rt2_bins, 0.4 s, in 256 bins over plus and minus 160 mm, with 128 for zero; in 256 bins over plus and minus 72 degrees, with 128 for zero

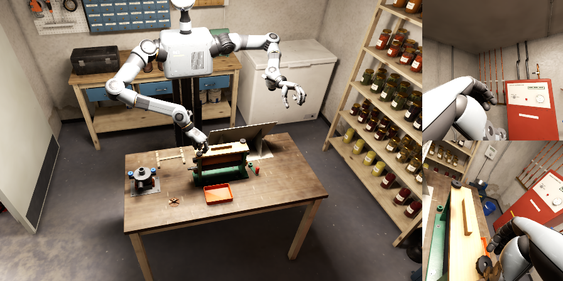R 520 -16 276, 1 0 -100, 65 76 1, 26, tips 12 22 123, 25 61 123, 6 69 125, -14 43 56. L 592 423 549, 80 -13 -58, -52 -62 -58, 45, tips 17 -16 123, 26 -77 125, 6 -77 125, -13 -40 67. Base. Camera 1579 -203 1288, -73 17 -66, 22 98 1

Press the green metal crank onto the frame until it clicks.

0 128 128 138 128 128 128 135 132 124 129 129 139 129 128 134 128 128 125 135 128 128 128 128 128 128 136 128 128 128 128 128 128 128 128 128 128 128 128 128 128 128
